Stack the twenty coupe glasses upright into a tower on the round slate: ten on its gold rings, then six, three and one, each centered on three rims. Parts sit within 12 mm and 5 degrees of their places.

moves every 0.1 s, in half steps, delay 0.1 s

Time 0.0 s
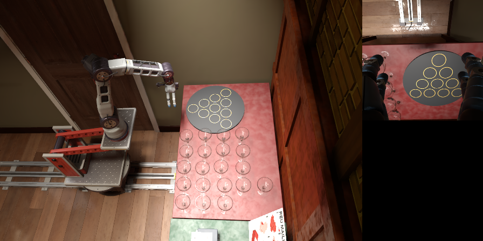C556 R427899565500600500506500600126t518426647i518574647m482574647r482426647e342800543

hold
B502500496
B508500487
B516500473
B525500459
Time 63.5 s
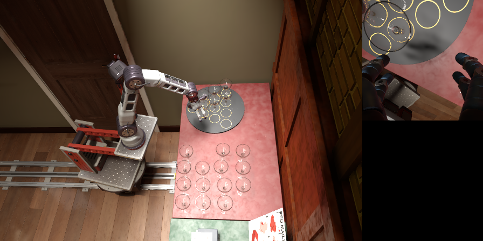C556 R465925548509599505545500411110t518437647i518563647m482563647r482437647e388804527

R482488442497538502500
R481490441498538501500
R480492442498540504500
R482494442498540504500
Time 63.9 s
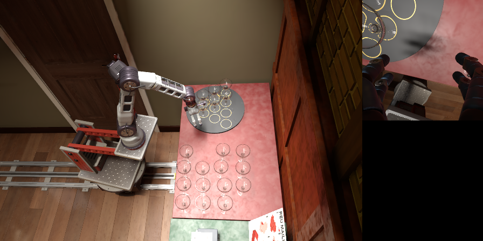C556 R461923536508600502519500402110t518437647i518563647m482563647r482437647e383802523

R482498442498540504500
R482502442500538503500
R481504441500538503500
R481508441500540503500
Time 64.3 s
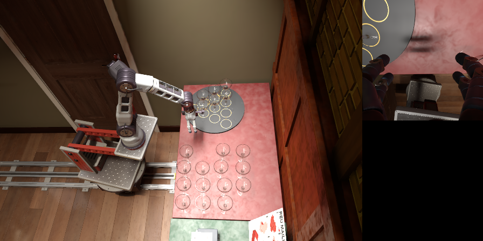C556 R457922524506600500491500400110t518437647i518563647m482563647r482437647e380801519

R481510441500540503500
R483512440500538503500
R481514438500538503500
R480518437500540503500
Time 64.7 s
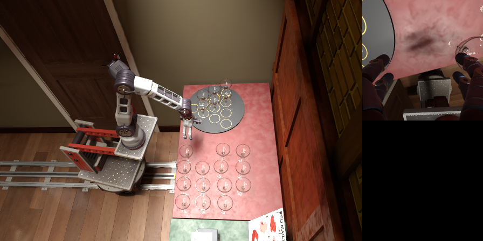C556 R453924512504600499464501407110t518437647i518563647m482563647r482437647e379801516

R479518435500540503500
R478518433501538504500
R478518431502538503500
R478520431501536502500
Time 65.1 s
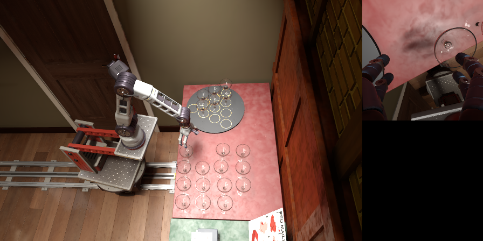C556 R450927500502600499443500418110t518437647i518563647m482563647r482437647e380801512

R480518437500532500500
R483516447498524501500
R487510462500516503500
R493506475500508503500
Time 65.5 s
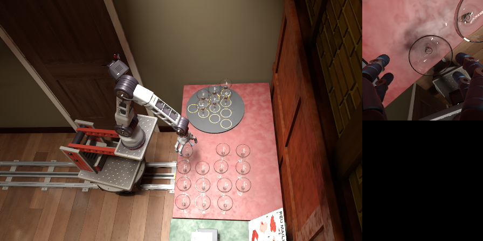C556 R445931486501600500424501435110t518437647i518563647m482563647r482437647e381802507

R497502490500504500500
hold
hold
hold
